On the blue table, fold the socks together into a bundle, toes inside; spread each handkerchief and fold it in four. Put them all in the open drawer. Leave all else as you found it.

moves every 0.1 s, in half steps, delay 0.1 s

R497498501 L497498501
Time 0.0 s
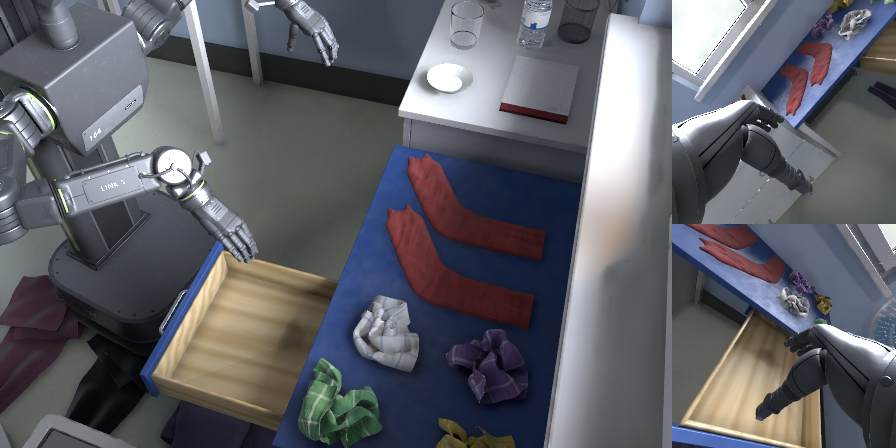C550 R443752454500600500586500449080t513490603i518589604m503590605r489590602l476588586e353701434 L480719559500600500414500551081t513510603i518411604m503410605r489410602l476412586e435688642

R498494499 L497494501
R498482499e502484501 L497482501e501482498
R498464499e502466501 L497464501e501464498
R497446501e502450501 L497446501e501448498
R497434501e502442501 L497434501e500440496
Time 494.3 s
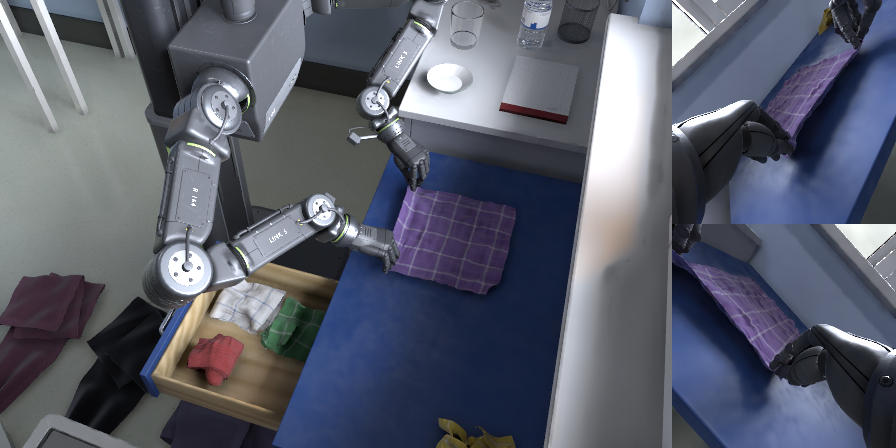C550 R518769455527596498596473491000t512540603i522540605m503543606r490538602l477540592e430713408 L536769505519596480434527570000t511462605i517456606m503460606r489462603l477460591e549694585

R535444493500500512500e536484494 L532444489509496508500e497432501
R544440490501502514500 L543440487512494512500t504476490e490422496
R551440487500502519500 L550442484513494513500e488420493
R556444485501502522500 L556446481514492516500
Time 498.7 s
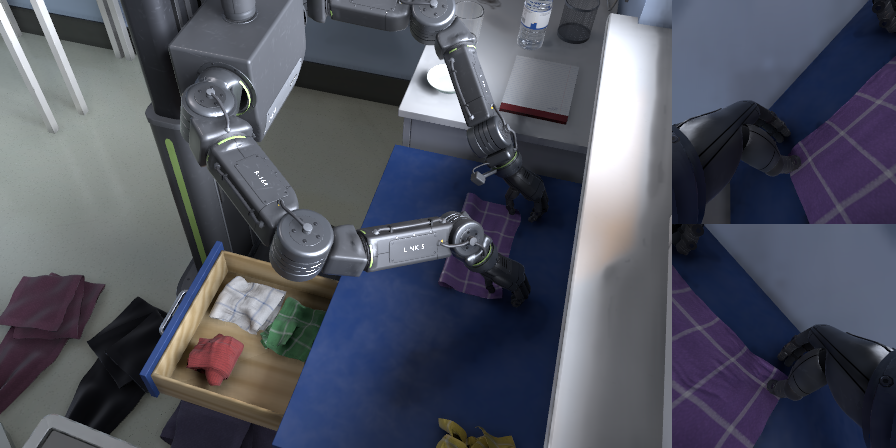C550 R575772436505600499598495480029t513518604i518560605m503561605r489560602l477562592e479711420 L594772485505600497411505546029t513482605i518440605m503440605r489440602l477438592e546700563

R511496497 L511498497
R509494496 L508494498
R508488498 L508490498
R506478499 L506478499
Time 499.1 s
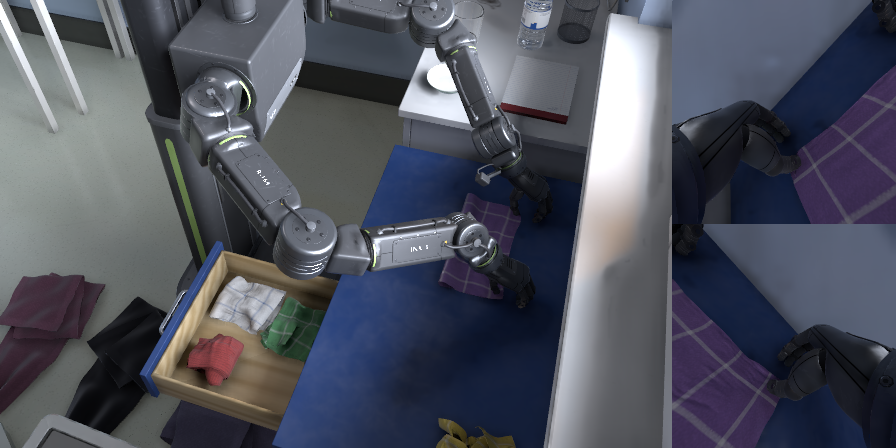C550 R578772435506600499598494480029t513518604i518560605m503561605r489560602l477562592e481712421 L596771484505600497411505546029t513482605i518440605m503440605r489440602l477438592e546700561

R502466501 L503466499
R499452502 L499452502
R495444504 L495444504
R495456504 L495454504
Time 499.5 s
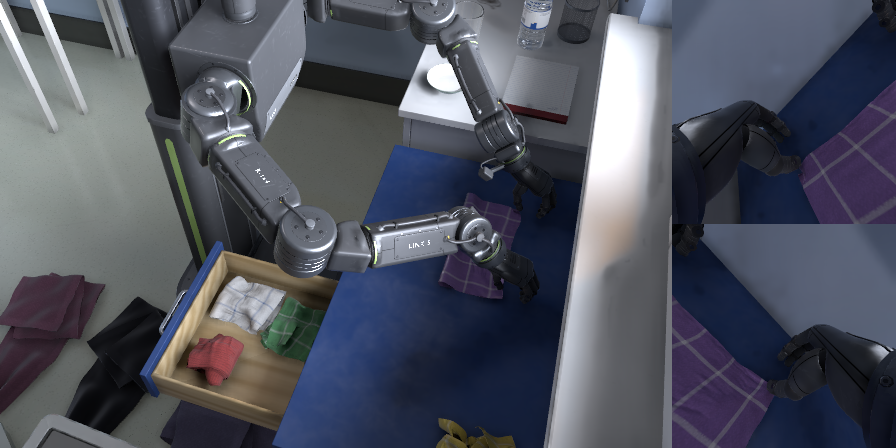C550 R578766435506600499598494480029t513518604i518560605m503561605r489560602l477562592e481710421 L597766484505600497411505546029t513482605i518440605m503440605r489440602l477438592e546698562

hold
R499490502
R499496502
hold
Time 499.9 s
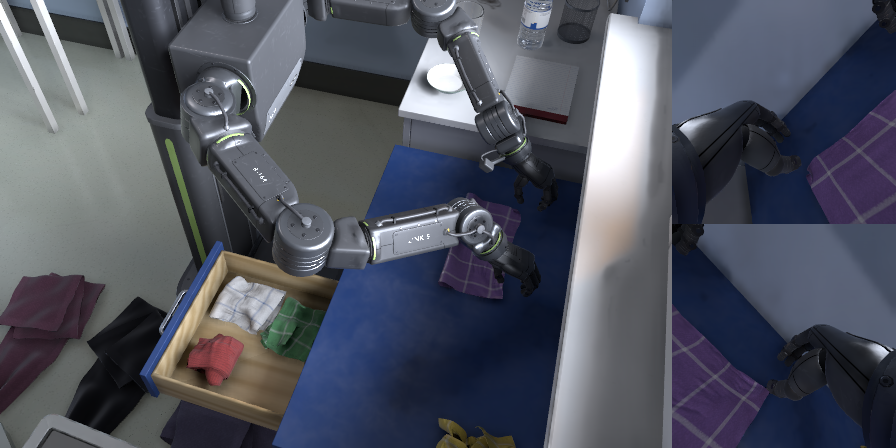C550 R578762435506600498598494480029t513518604i518560605m503561605r489560602l477562592e480708420 L596762484505600497411505546029t513482605i518440605m503440605r489440602l477438592e546695563

hold
R499494513500492500500t500503500i500499500m500499500l500499500 L497494512
R499490525500484500500t500509498i500496499m500497499 L498488522501502498500
R500484542502474501500t500504500i500499500m500499500 L497482536499504497500
R497482555502466501500t500498500 L497478547
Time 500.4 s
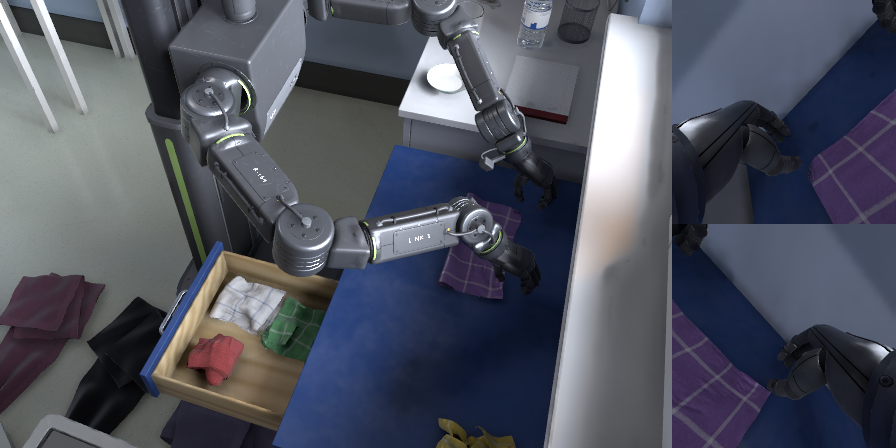C550 R578762436506600499599494484026t513521604i518559605m503560605r489560602l477562592e480707420 L596761485505600497411506546029t513482605i518440605m503440605r489440602l477438592e547695565

R497482562501460503500e510488506 L496476552498504499500
R498484564499456502500e514488508 L496474552498504499500
R498486564499456502500 L494476548499506497500
R498488564500456500500 L493476545499506497500
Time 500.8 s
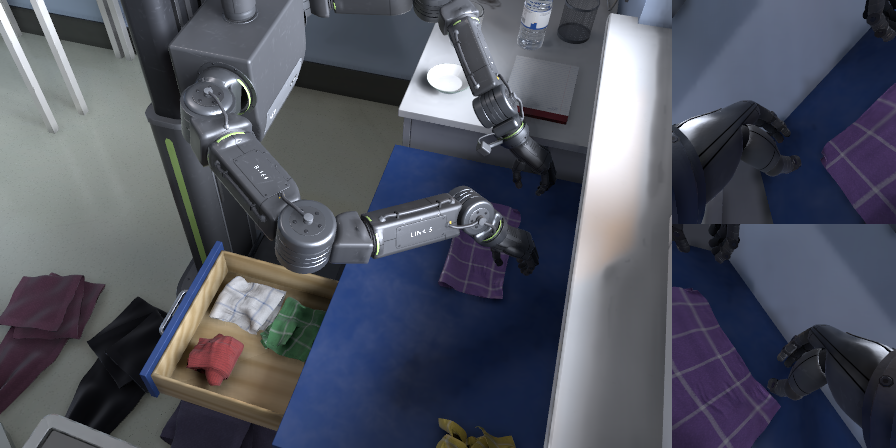C550 R578759445505600500600495505027t513520604i518559605m503559605r489560602l477561592e482706421 L596758493506600496413507548029t513482605i518440605m503440605r489440602l477438592e548691574

R498492564502458501500 L493478542
R498494564502458501500 L492480540500504500500e499484539
R499496563501458503500 L492482535500504500500e498482534
R499498563499456502500 L490484531498504499500
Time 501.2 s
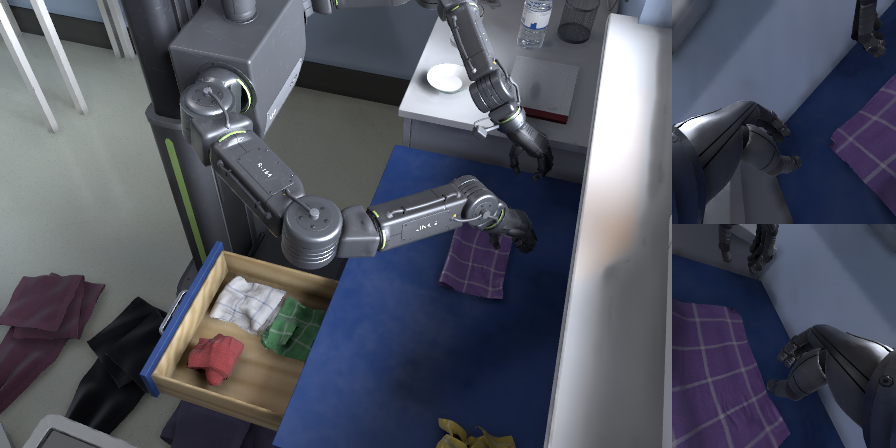C550 R578758456504600501596496529027t513519604i518559605m503559605r489560602l477561592e484706423 L595754500507600496414508550029t513482605i518440605m503440605r489440602l477438592e548689582

R500500561499456502500 L488488528498504499500
R499502563499456502500 L489486526499504497500
R500506561499458502500 L488488523501506498500
R498508560499458502500 L488488523
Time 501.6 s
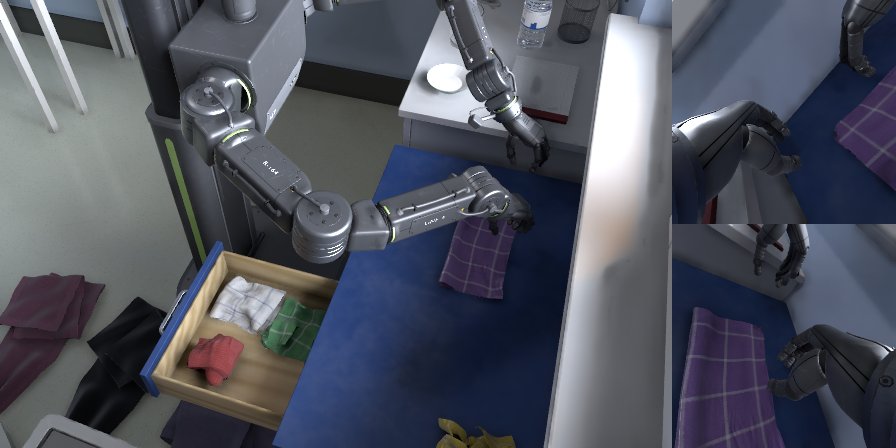C550 R578758466502600501586497552027t513519604i518559605m503559605r489560602l477561592e488707426 L594752504508600495415510552029t513482605i518440605m503440605r489440602l477438592e548686588

R498512560499458502500 L487490520500504500500
R498512560499456502500 L487490520498504499500
R497518562499456502500 L486490519
R499520563497456501500 L487488518
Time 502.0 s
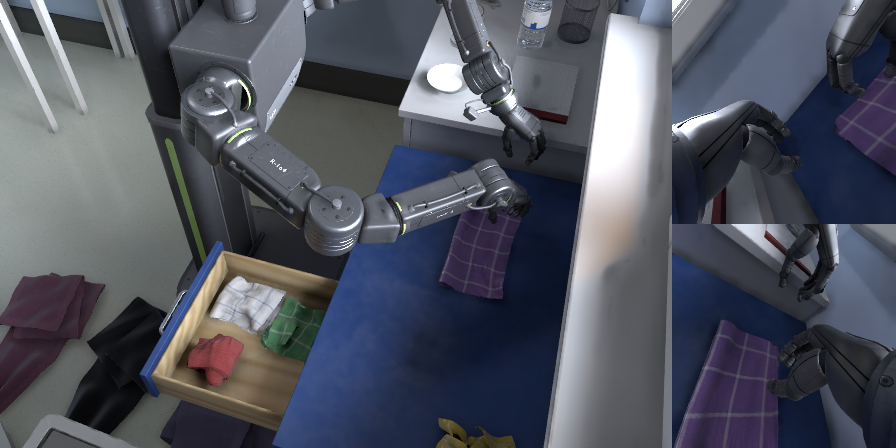C550 R578760476501600501571499571027t513519604i518559605m503559605r489560602l477561592e493710432 L592750508509599495417510555029t513482605i518440605m503440605r489440602l477438592e547685592

R497530562497458501500 L488488516500502500500
R496538561500460500500e530522554 L491490515
R493542550500470500500e524522545 L493492512
R494540536500478500500e517518537 L495494509
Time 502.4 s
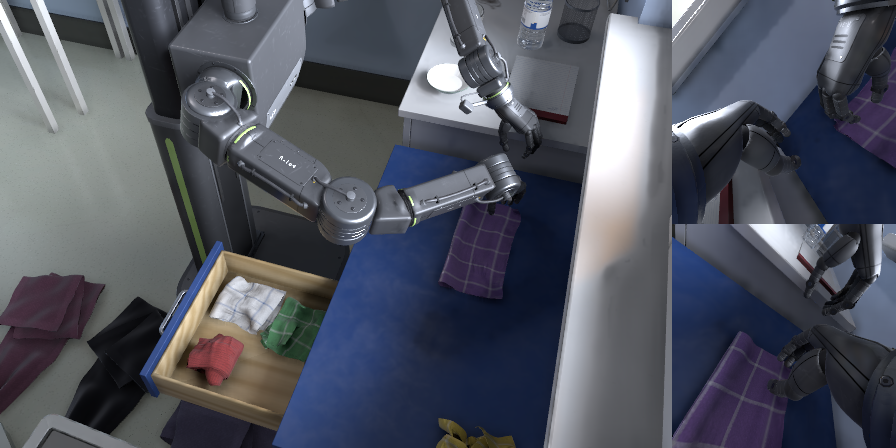C550 R578764486500600500551500586027t513519604i518559605m503559605r489560602l477561592e499713440 L591749510509599494418511556029t513482605i518440605m503440605r489440602l477438592e547684596

R495528520
hold
hold
hold
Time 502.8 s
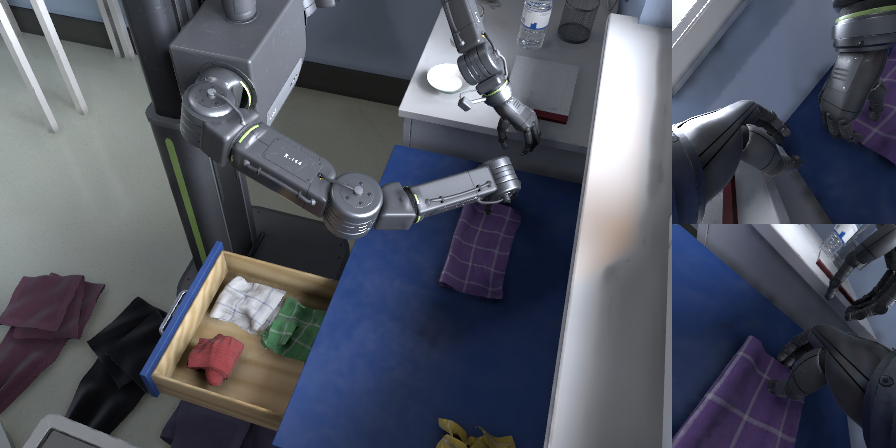C550 R578770491500600500543500590027t513519604i518559605m503559605r489560602l477561592e501716444 L590748512509599494418510556029t513482605i518440605m503440605r489440602l477438592e546684597

hold
hold
R498498499
R497498498 L497498498
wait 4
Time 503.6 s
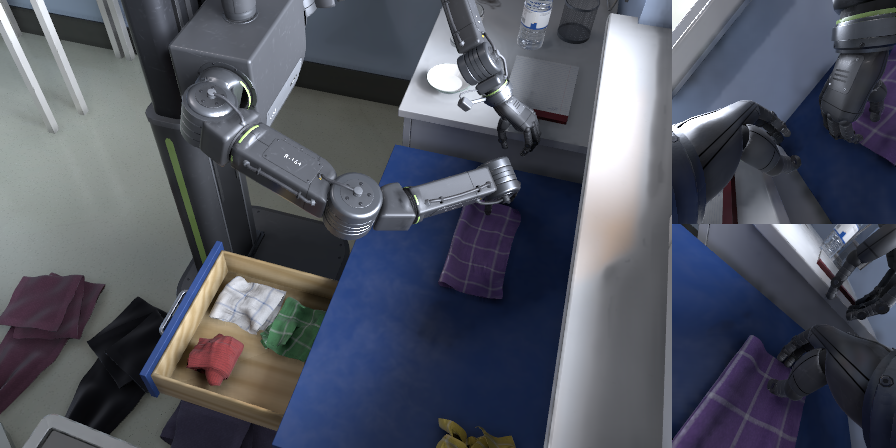C550 R577770490500600500543500590027t513519604i518559605m503559605r489560602l477561592e501716444 L590748511509599494418510556029t513482605i518440605m503440605r489440602l477438592e546684597

R498506496
R499512494
R498512496501500498500
hold
hold
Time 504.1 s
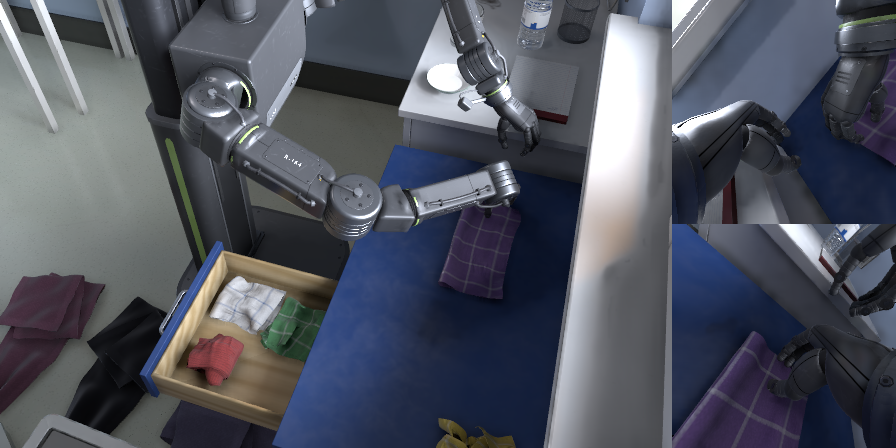C550 R577772490500600500543500590027t513519604i518559605m503559605r489560602l477561592e500716444 L590748511509599494418510556029t513482605i518440605m503440605r489440602l477438592e546684597

R498500499
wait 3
R497500501
R497502501
R497504501
R497506501
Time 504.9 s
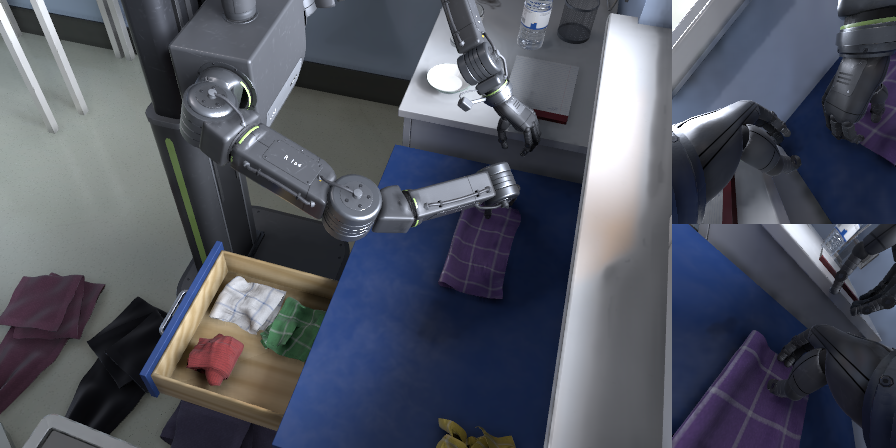C550 R578772490500600500543499590027t513519604i518559605m503559605r489560602l477561592e500717444 L590748511509599494418510556029t513482605i518440605m503440605r489440602l477438592e546684597

R497506501
R497506501
R497506501
hold
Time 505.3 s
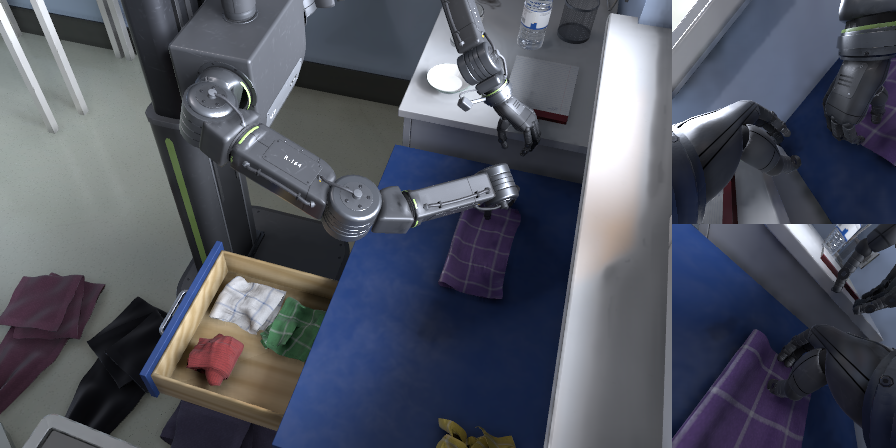C550 R578773490501600501543499590027t513519604i518559605m503559605r489560602l477561592e500717445 L590748511509599494418510556029t513482605i518440605m503440605r489440602l477438592e546684597

Rm501501500 L498500499
Rt500501500
hold
Rt500502500r500498500l500498500
Rt500509499i500496500m500498500r500494500l500495500
Rt501516496i500492498m500496499
Rt502519495i500490498m500495499l500496500
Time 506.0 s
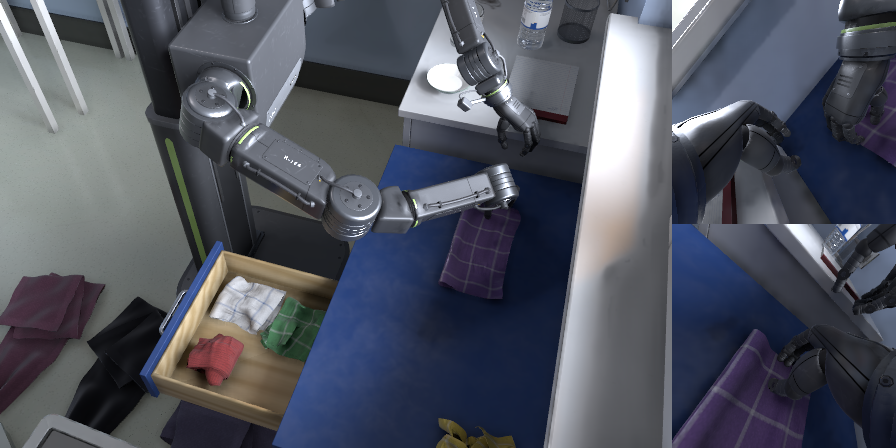C550 R578773490501600501543499590022t513523604i518558605m504558605r489557602l476558592e500718445 L590748511509599494418510556029t513482605i518440605m503440605r489440602l477438592e546684596

R497504498t502516495i500491498m500494499r500496500l500496500
R496502495i500494499
R495502492i500495499m500496500r500496500l500496500
R494504491t500505498i500494499m500497500r500496500l501496500
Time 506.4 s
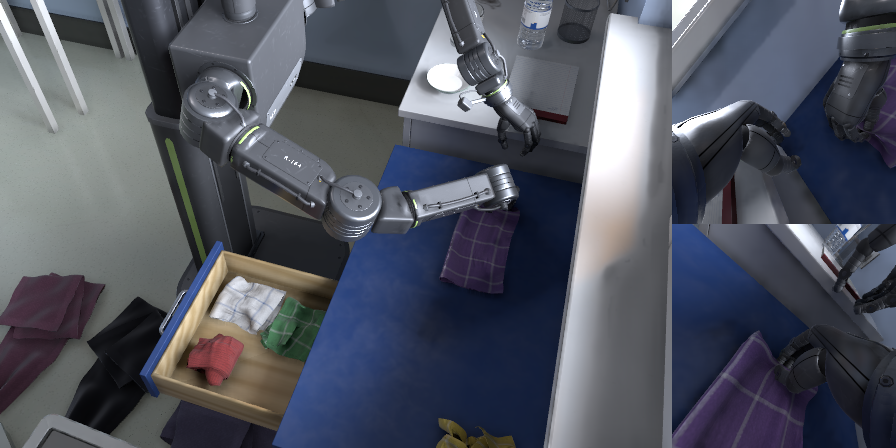C550 R577773490501600501543499590001t514538600i518550603m504552603r489552602l476554592e500718445 L590748511509599494418510556029t513482605i518440605m503440605r489440602l477438592e546684597

R494504491t500506498m500497500
R494504491i499493498m500497499r500497500l500497500
Rt500508497i499492498m500497499l500498500
R495504492m500497499r500498500l500498500
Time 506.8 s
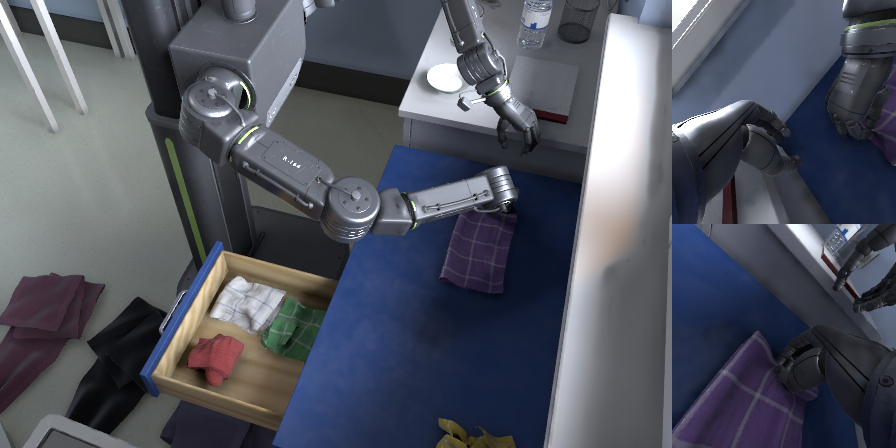C550 R577773489501600501543499590000t514538600i518550604m504550603r489548602l477550592e500718444 L590748511509599494418510556029t513482605i518440605m503440605r489440602l477438592e546684597

R495504492
R494506491t501509497m500497500r500498500l500499500
Ri500491497l500499500
R496504495m500497499l500499500
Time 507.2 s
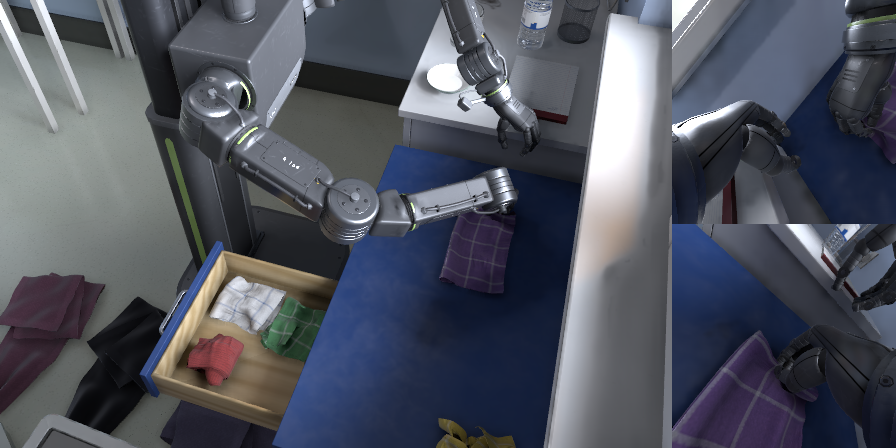C550 R577773488501600501543499590000t514538601i517550604m504549604r489546602l477548592e499718443 L590748511509599494418510556029t513482605i518440605m503440605r489440602l477438592e546684596

Rt501510496i500489497m500496499r500498500l500498500
R497504498
hold
Rt501511495i499489496m500496498l500499500
Ri499489496r500499500l500499500
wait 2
R496496495
R495484492500500500500
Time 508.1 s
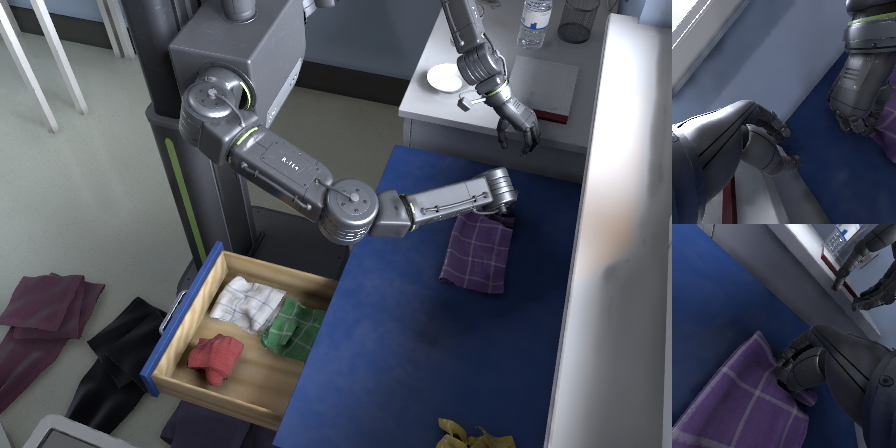C550 R576773487501600501543499590000t514537602i518549605m503547604r489544602l477545592e499718443 L590748511509599494418510556029t513482605i518440605m503440605r489440602l477438592e546684596

R494468487504498498500m500496499
R492452483508498495500t501512495
R489446477513500494500
R487448471516500493500i499488496l500499500
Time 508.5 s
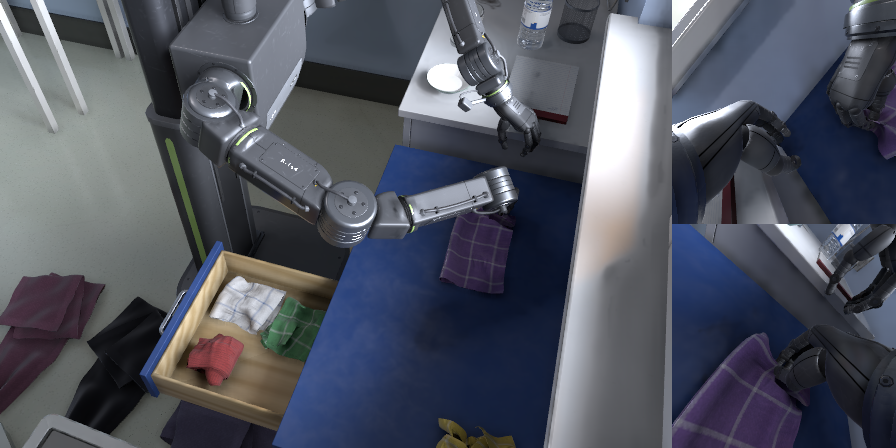C550 R576769486501600502542497591000t514537602i518549605m503546604r489543602l477545592e498717440 L590748511509599494418510556029t513482605i518440605m503440605r489440602l477438592e546684597

R487458471515500495500t501512495r500499500
R490470475512500496500m501496498
R493482484t501513494i500487495l500499500
R497490493504500498500r500499500
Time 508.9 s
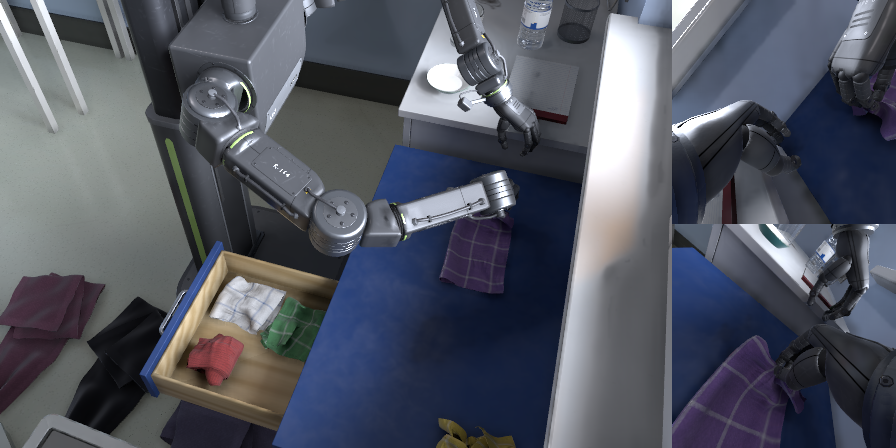C550 R574762481505599510542489590000t514538602i517549606m503545604r489543602l477544592e494716435 L590748511509599494418510556029t513482605i518440605m503440605r489440602l477438592e546684597

hold
hold
hold
R494492491503500499500
R492484483506500499500 L497498498
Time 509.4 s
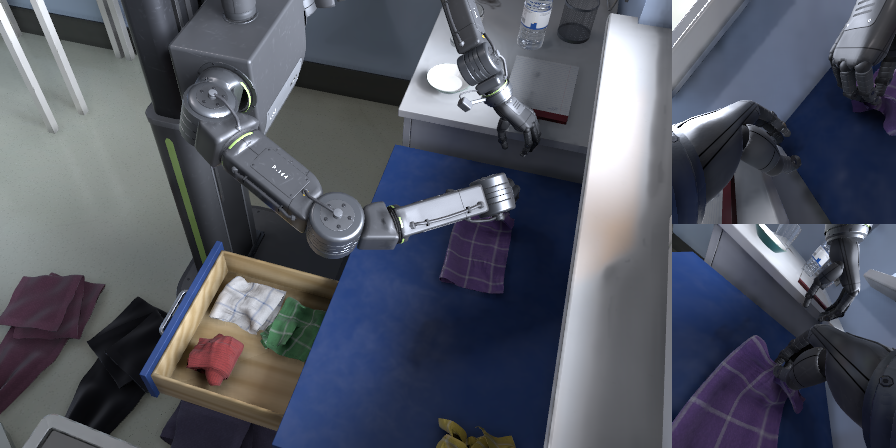C550 R574761481506599512542487590000t514538602i518549606m504545604r489542602l476544592e493716434 L590748511509599494418510556029t513482605i518440605m503440605r489440602l477438592e546684597

R487474468510500495500 L494498494
R484468457513500494500e470498472 L492498490
R480470448517502492500e466502467 L489500484498502499500
R479476442520500491500e464508471 L484502476
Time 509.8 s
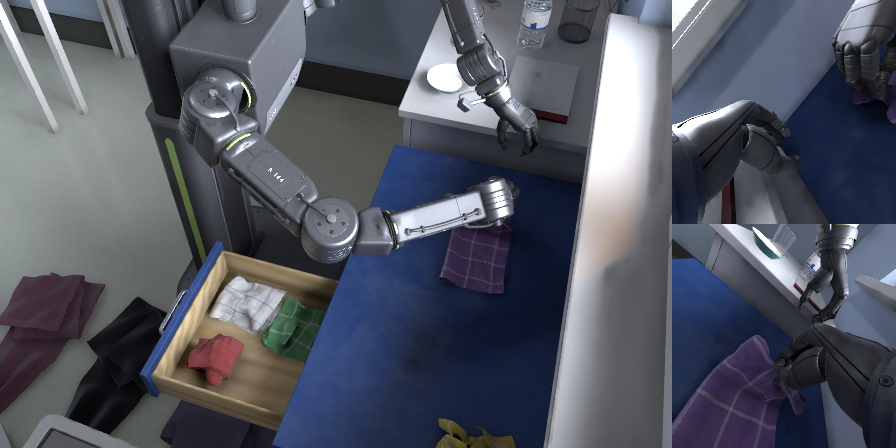C550 R573758476508598516542482589000t514538602i518549606m504545604r489542602l476544592e490716431 L590748510509599495418510556029t513482605i518440605m503440605r489440602l477438592e547684596

R477484439521500489500e463516472 L480504467
R476490436522500490500e463520477 L477506460500504500500
R475498438520500491500e465520481 L474508454
R477506439520500491500e469520486 L470510449501506503500
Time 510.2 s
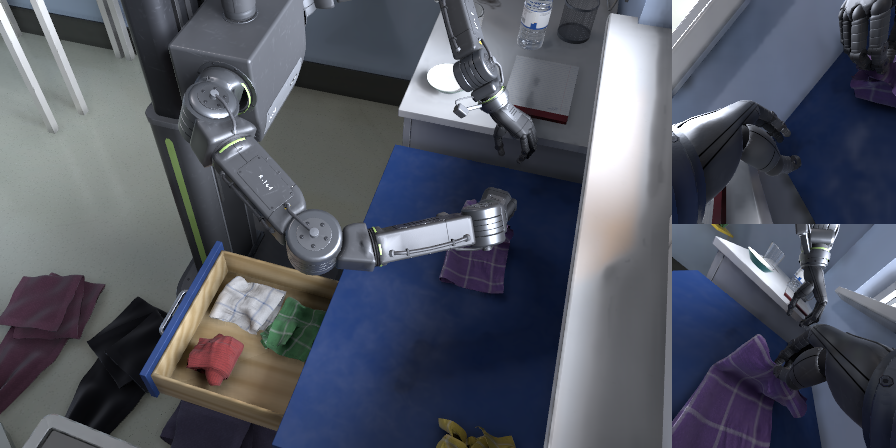C550 R570754467513595527541470586000t514538602i518549606m504545604r489542602l476544592e483718425 L587749506509599494418511557029t513482605i518440605m503440605r489440602l477438592e547685592

R476514443517500492500 L470510446
R477518446516500493500 L471512444501506503500
R478522451516500493500 L471514444e502506443
R481526455513500494500 L471516444502506501500
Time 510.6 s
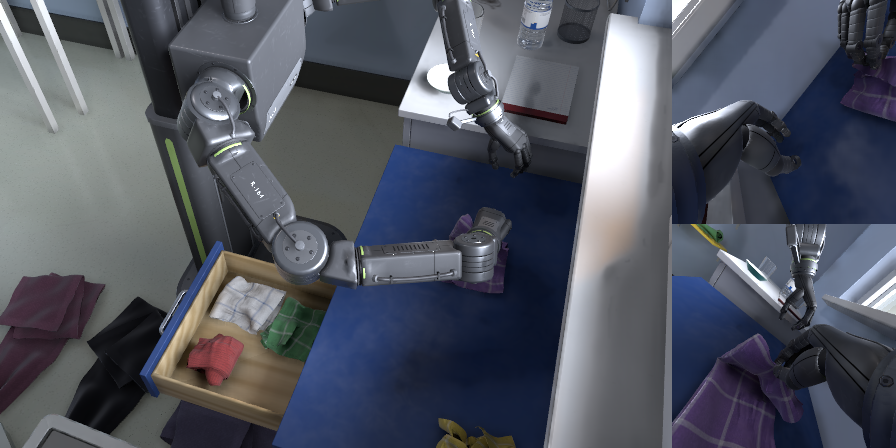C550 R566756457518591537539459582000t514538602i518549606m504545604r489542602l476544592e478721423 L583751497508600494420510559029t513482605i518440605m503440605r489440602l477438592e548686585

R483528459513500494500 L472518445502506501500
R484530464510500495500 L472520445502506501500
R485532467510500495500 L474522447501506503500
R486534470510500495500 L474524447
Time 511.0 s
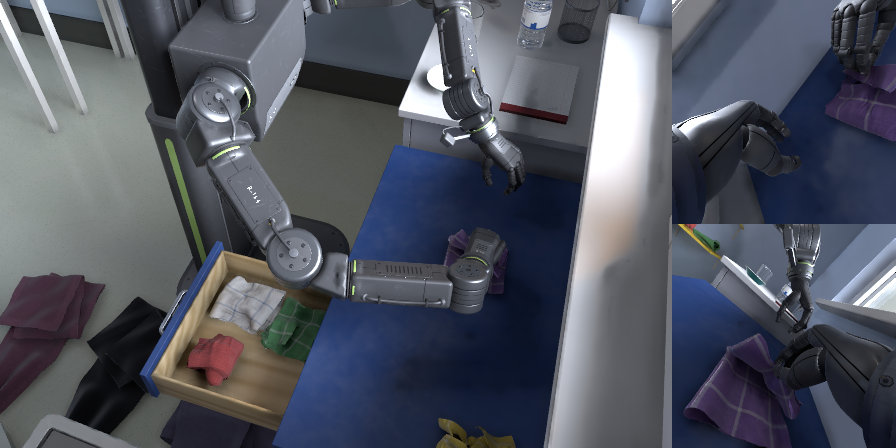C550 R563760450521587544537451579000t514538602i518549606m504545604r489542602l476544592e476725423 L578754488506600495422508562029t513482605i518440605m503440605r489440602l477438592e548687576

R486536473510500495500 L475526449
R489536477509500496500 L477526450
R492530483508500495500 L480522460
R493524489507500497500 L484518469e493512463
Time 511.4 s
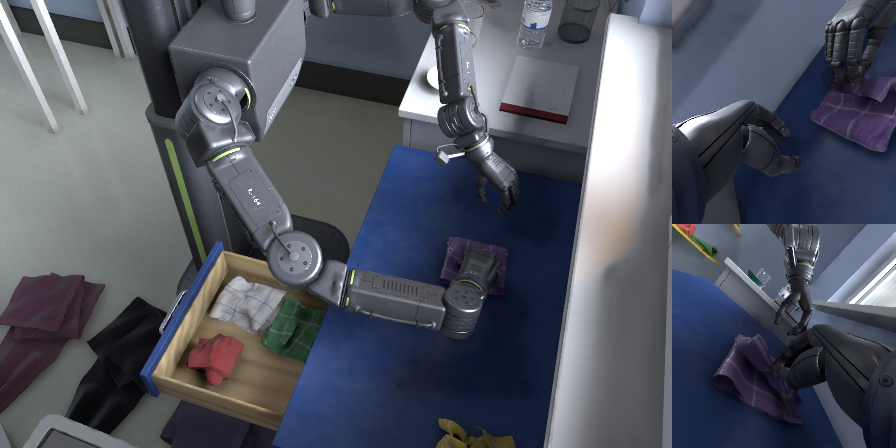C550 R562766445523584550536445576000t514538602i518549606m504545604r489542602l476544592e476728425 L574758479505600495423507563029t513482605i518440605m503440605r489440602l477438592e547691567

L489510484
hold
hold
hold
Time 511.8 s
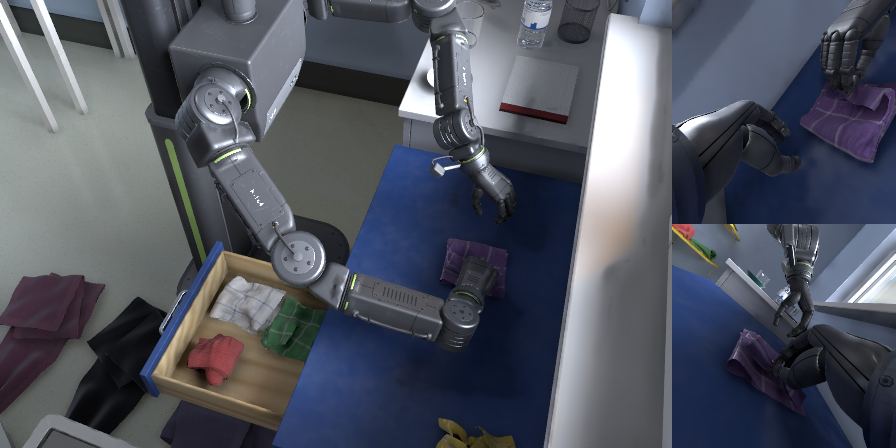C550 R561769444525582552535442574000t514538602i518549606m504545604r489542602l476544592e477730427 L572760474505600495423507563029t513482605i518440605m503440605r489440602l477438592e546692563

hold
hold
R498498503
R500498504 L500500504
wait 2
L501498503
hold
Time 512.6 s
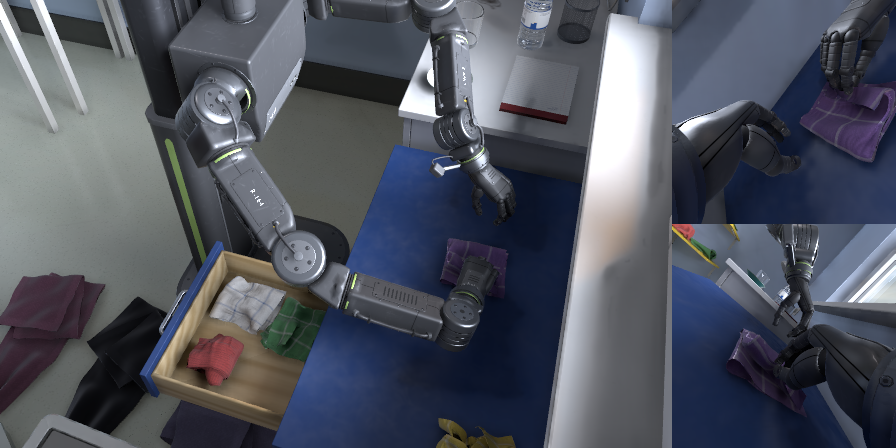C550 R561769444525582552535443574000t514538602i518549606m504545604r489542602l476544592e477730427 L572761475505600495423507563029t513482605i518440605m503440605r489440602l477438592e546692563

hold
L496502495499496502500
L494506487500492504500
L489514477498486508500
L488520469496480510500
L488526467495478511500
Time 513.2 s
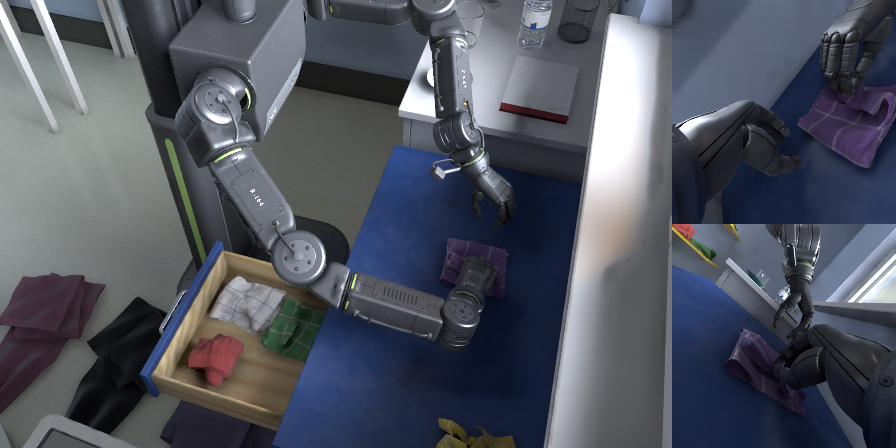C550 R561769444525582552535443574000t514538602i518549606m504545604r489542602l476544592e477730427 L572762473503600495420506560029t513482605i518440605m503440605r489440602l477438592e546694561

L487530468494478510500
L489534472491480511500
L490536475491480511500
L491532480492484509500
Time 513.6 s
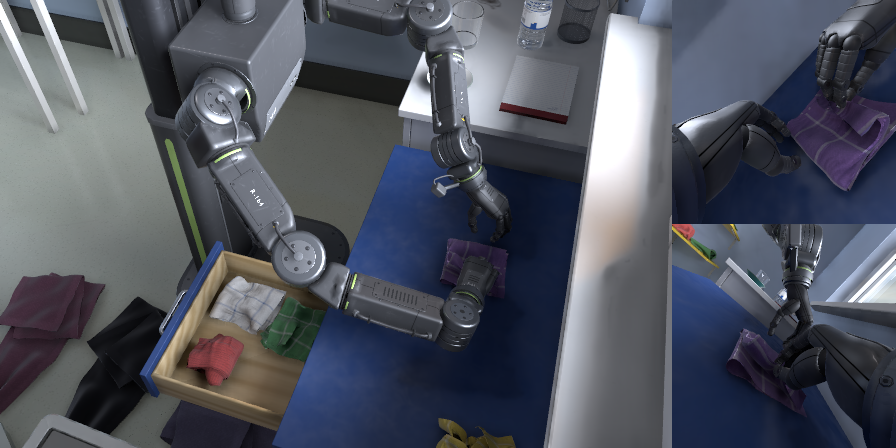C550 R561769444525582552535443574000t514538602i518549606m504545604r489542602l476544592e477730427 L570767467498600492413502550029t513482605i518440605m503440605r489440602l477438592e544699554

L493526489494488506500
L494514494
hold
hold
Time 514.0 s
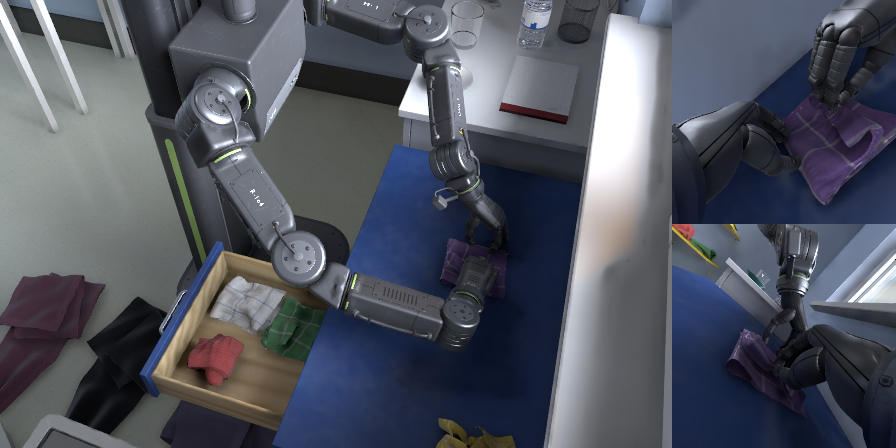C550 R561769444525582552535443574000t514538602i518549606m504545604r489542602l476544592e477730427 L568771464494599488410500543029t513482605i518440605m503440605r489440602l477438592e542703551

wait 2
L498500503
L498502503
hold
L499502502
L499502502
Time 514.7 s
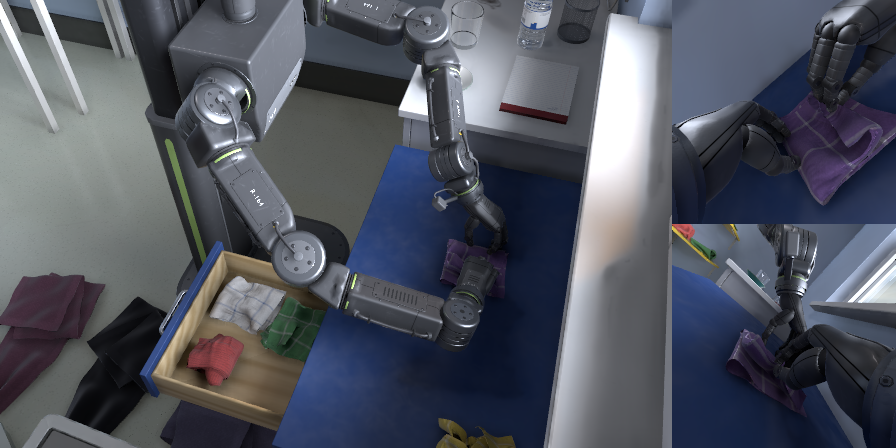C550 R561769444525582552535443574000t514538602i518549606m504545604r489542602l476544592e477730427 L568772464494599488410500543029t513482605i518440605m503440605r489440602l477438592e542703551

L499502502
hold
hold
hold
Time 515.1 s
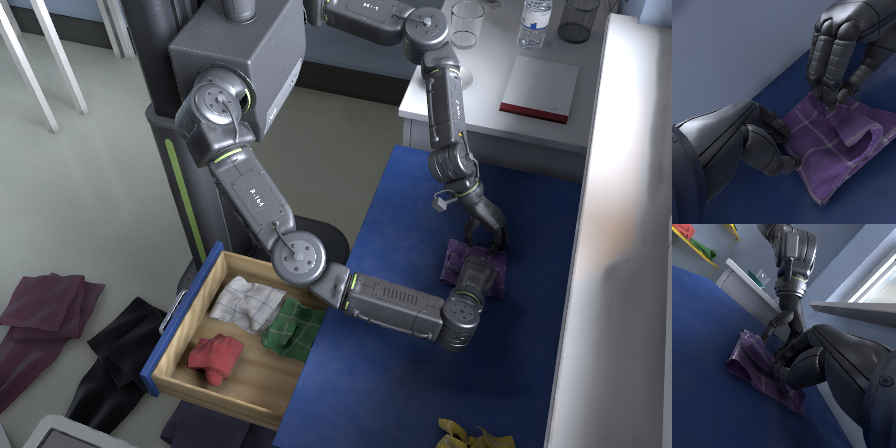C550 R561769444525582552535443574000t514538602i518549606m504545604r489542602l476544592e477730427 L568772464494599488410500543029t513482605i518440605m503440605r489440602l477438592e542704551

R496494502493500503500t500510496i499490497m500499500r500503501l500502501 L499500502
R496490502487500506500t499493501i499504500m499511502r500510501l497511502
R497488501481498507500t498475503i500519500m499519502r499525501l499523502 L497500501
R499488502479498508500t498468503i500524500m500523501r500527500l501527499
R498490503479498508500t499473501r501519499l502519498 L499502502
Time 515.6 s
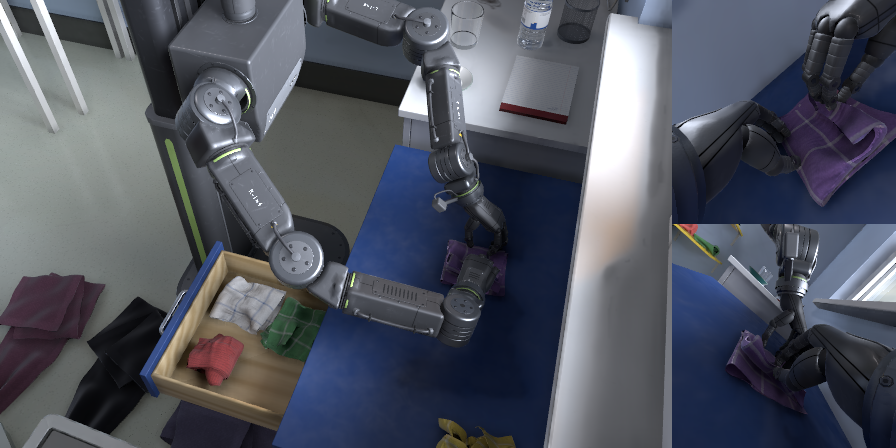C550 R561769444522585547536448577009t513532603i518553606m503554606r489552603l474554594e476728425 L568773464494599488410500543029t513482605i518440605m503440605r489440602l477438592e542704551

R498490503479500508500t500486499i500510499m500511499r501511498l502510498
R499492506480500509500t500495499l501505499 Lm500499501
R500494504480498509500l500505499e506476494
R502496508480498509500r500501500
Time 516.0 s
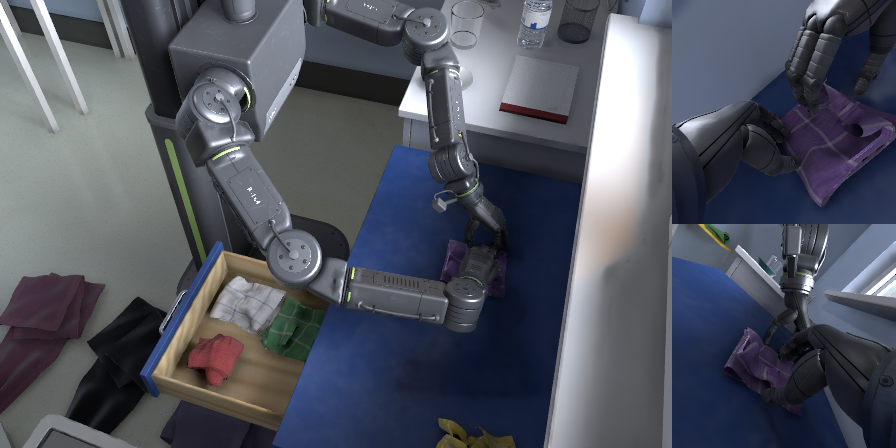C550 R561768444518591537538459583054t512506604i518573605m503572605r490572602l477573592e476725423 L568773464494599488410500543029t513482605i518440605m503440605r489440602l477438592e542704551

R503494511479498508500 Lt499500500
R502494513478498510500
R503494511478500510500
R501494510480500509500
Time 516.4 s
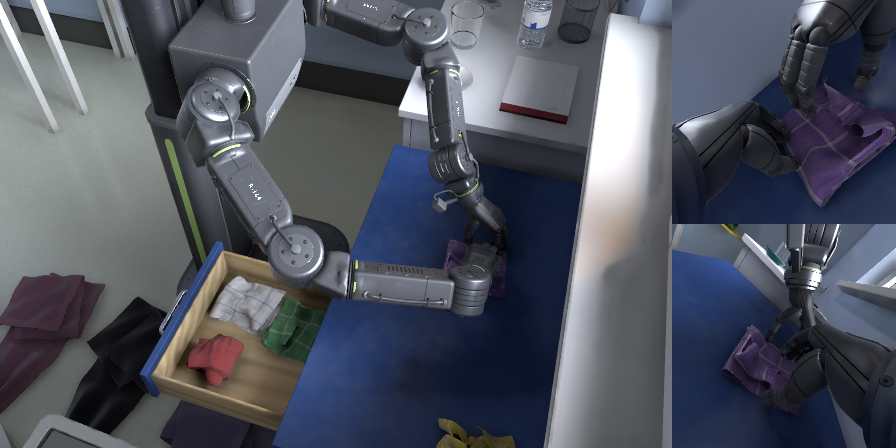C550 R561767444513596526539471587055t512505604i518573605m503573605r490573602l477575592e477722422 L568773464494599488410500543029t513482605i518440605m503440605r489440602l477438592e542704551

R502494508480498509500 Lt500499500
R500496507480498509500 Lm500498501
R500498507479498508500
R500500507479498508500
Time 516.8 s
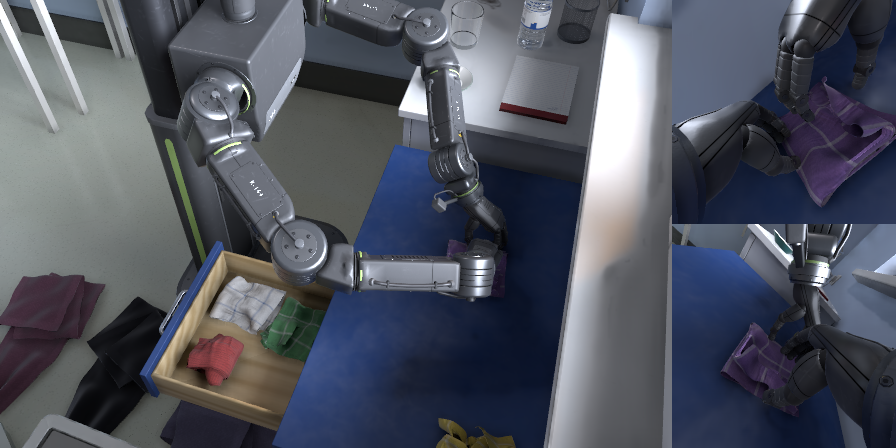C550 R561767445507599515540483590055t512505604i518573605m503573605r490573602l477575592e478719422 L568773464494599488410500543029t513482605i518440605m503440605r489440602l477438592e542704551

R500498507480498509500
R500498504486500508500
L498500503
R499500502
